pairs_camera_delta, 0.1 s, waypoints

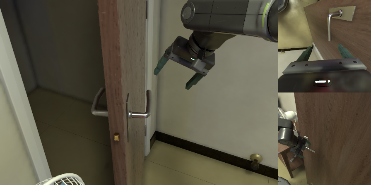R 97 -43 801, -40 54 74, -90 -39 -20, 92. Camera 1544, -1 -80 -60

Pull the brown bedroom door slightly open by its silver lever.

position x=+26 y=-8 z=-14 rotation rx=-1.0 ry=+0.3 rz=-0.1 grip=+18
